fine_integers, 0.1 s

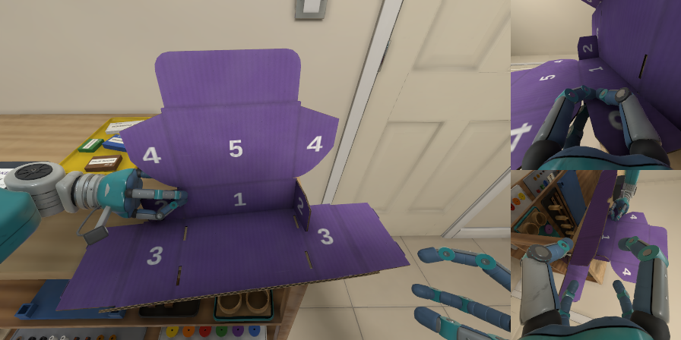R 242 -187 89, 51 80 -31, 72 -20 67, 83, tips 0 -49 123, 48 0 123, 0 48 123, -49 0 123. L 428 137 62, 13 -97 -21, -73 4 -69, 2, tips 0 8 122, 8 0 122, 0 -7 122, -5 0 122. Base. Head 0 40. Camera 159 0 349, 76 0 -64, 0 -100 0
24173,-18701,8918,-15390,-19000,-17549,8330,0,-4868,12302,4806,0,12305,0,4801,12307,-4855,0,12330,42814,13657,6198,9745,-19344,16645,189,0,837,12182,805,0,12172,0,-692,12197,-542,0,12226,0,0,0,7,7008

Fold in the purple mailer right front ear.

23697,-20609,5710,-15501,-18974,-17571,8391,0,-4818,12302,4807,0,12301,0,4807,12303,-4915,0,12329,42747,13586,5678,9765,-19472,16482,0,-100,-1216,10740,-2296,-300,9569,-200,2912,8301,3097,-200,8171,-10,0,-2,3,7008
